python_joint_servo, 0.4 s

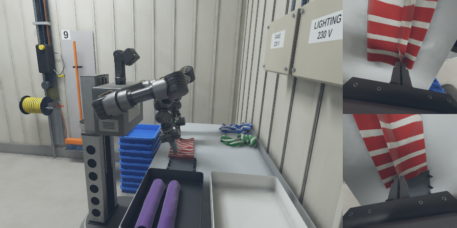R joints 111 4 -117 137 -69 -19 128, 407 -101 38, 34 1 -94, 94 3 34, 3. L joints 113 17 -119 139 -64 -10 119, 390 161 38, 17 1 -99, -99 -3 -17, 2. Torso joints 625. Base. Camera 580 -1249 558, -17 95 -25, 98 17 1
right.servo_j([1.946, 0.070, -2.039, 2.399, -1.212, -0.324, 2.233])
right.gripper.move(0.003)
left.servo_j([1.966, 0.296, -2.074, 2.433, -1.125, -0.172, 2.073])
left.gripper.move(0.002)
torso.move(0.625)
base.move(0.000, 0.000, 0.000)

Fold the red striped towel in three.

right.servo_j([1.939, 0.065, -2.043, 2.403, -1.215, -0.332, 2.242])
right.gripper.move(0.005)
left.servo_j([1.960, 0.292, -2.076, 2.434, -1.125, -0.180, 2.077])
left.gripper.move(0.004)
